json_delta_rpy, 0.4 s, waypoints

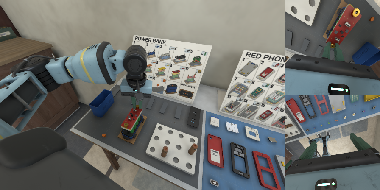R 371 -313 229, 0 0 -100, 0 -100 0, 110. L 484 214 97, 0 1 -100, -38 92 1, 14. Base. Head 28 43. Camera 203 39 467, 64 34 -68, 47 -88 0

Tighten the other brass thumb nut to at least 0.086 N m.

{"right": {"position": {"x": 0.0, "y": 0.0, "z": -0.2}}, "left": {"position": {"x": 0.1, "y": -0.3, "z": 0.2}, "rotation": {"roll": 0.1, "pitch": 0.7, "yaw": -49.9}, "grip": 0.07}, "base": {"forward": 0.0, "left": -0.2, "turn_left": 0.0}}
